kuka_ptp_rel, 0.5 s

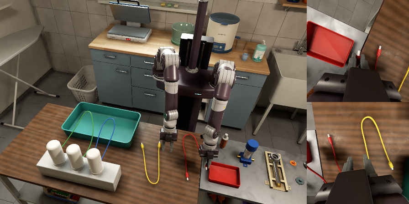R joints -18 46 14 96 -21 9 29, 513 -51 124, 27 3 -96, 16 -99 1, 34. L joints -3 55 8 95 -39 7 55, 541 177 88, 27 6 -96, 22 -97 1, 14. Torso joints 831. Base. Camera 1280 22 1148, -73 -16 -66, -24 97 3

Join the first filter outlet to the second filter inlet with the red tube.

R: PTP_REL {A1 -10.10, A2 15.25, A3 -10.13, A4 -14.27, A5 3.96, A6 4.86, A7 -4.43}
L: PTP_REL {A1 6.30, A2 -12.75, A3 16.02, A4 -2.08, A5 -27.88, A6 -0.62, A7 29.59}
L: GRIP(0.0)
SET_torso({t1 -4.1})
